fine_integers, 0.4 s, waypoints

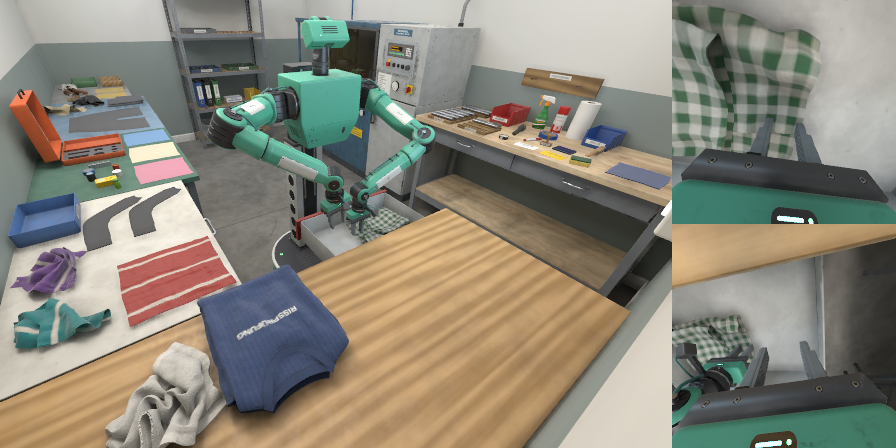R 508 -216 869, -4 17 -98, 0 -99 -17, 46. L 427 -41 706, 0 0 -100, -1 -100 0, 33. Base. Camera 1293 -809 1555, -66 49 -58, 58 81 3
50814,-21619,86884,-29713,21,574,4623,42741,-4116,70573,-31396,94,23,3272,0,0,0

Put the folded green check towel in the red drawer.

50815,-21617,86886,-29715,20,575,4623,42725,-3619,70380,-31389,95,30,1724,1,-1,-1
